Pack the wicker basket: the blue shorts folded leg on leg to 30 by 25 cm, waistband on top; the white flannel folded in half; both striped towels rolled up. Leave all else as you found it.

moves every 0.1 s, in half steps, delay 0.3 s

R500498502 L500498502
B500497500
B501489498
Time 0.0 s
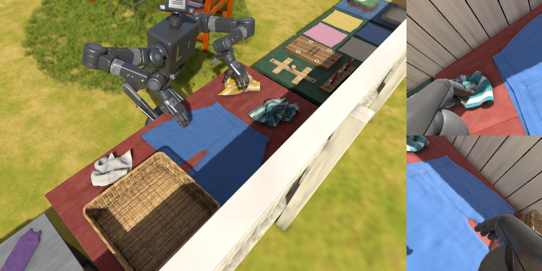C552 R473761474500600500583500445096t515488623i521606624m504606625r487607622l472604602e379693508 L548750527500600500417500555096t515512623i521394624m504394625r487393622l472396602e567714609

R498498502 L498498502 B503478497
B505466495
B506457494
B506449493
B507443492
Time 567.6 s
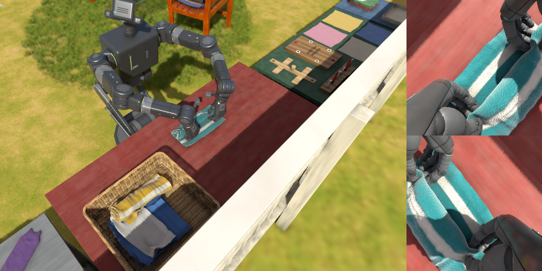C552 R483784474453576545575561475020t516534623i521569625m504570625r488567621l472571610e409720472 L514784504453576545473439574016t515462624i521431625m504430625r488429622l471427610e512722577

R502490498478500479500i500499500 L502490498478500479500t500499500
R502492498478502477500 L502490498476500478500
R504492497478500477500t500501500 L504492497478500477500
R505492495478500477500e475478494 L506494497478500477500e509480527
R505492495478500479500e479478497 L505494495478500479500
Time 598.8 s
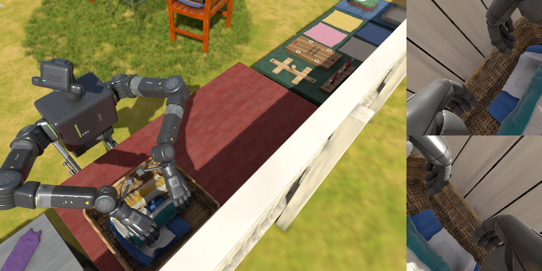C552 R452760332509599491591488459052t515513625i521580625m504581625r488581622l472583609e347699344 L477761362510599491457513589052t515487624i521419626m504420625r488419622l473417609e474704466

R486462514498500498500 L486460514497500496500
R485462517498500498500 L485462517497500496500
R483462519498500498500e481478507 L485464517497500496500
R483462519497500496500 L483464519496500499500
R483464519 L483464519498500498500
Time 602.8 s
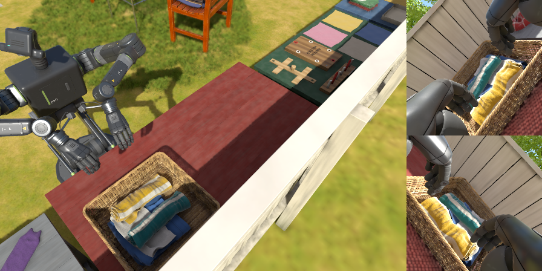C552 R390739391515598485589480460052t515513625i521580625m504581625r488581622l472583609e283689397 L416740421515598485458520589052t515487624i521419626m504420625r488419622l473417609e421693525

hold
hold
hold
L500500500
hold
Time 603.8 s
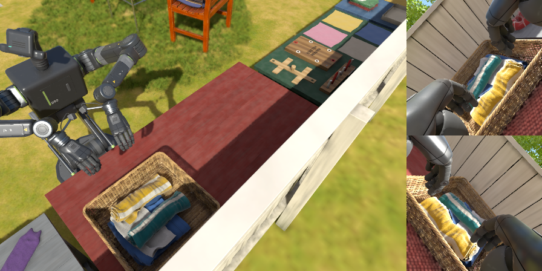C552 R391740391515598485590481460052t515513625i521580625m504581625r488581622l472583609e283689397 L416741420515598486458519589052t515487624i521419626m504420625r488419622l473417609e421693525

hold
hold
hold
hold
hold
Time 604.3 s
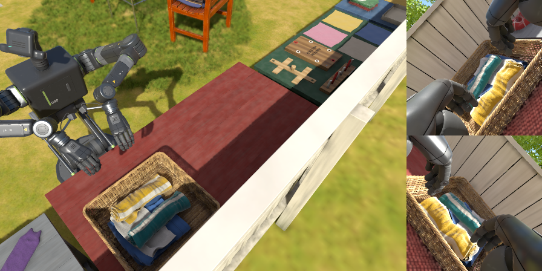C552 R391740391515598485589481460052t515513625i521580625m504581625r488581622l472583609e283689397 L416741420515598486458519589052t515487624i521419626m504420625r488419622l473417609e421693525

hold
hold
hold
hold
hold
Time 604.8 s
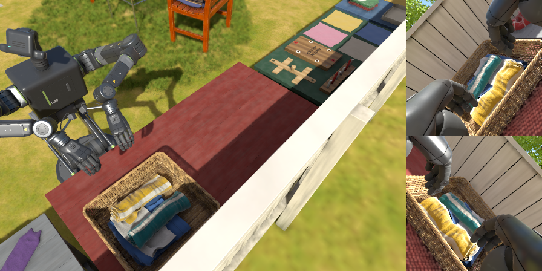C552 R391740391515598485589481460052t515513625i521580625m504581625r488581622l472583609e283689397 L416741420515598486458519589052t515487624i521419626m504420625r488419622l473417609e421693525

done
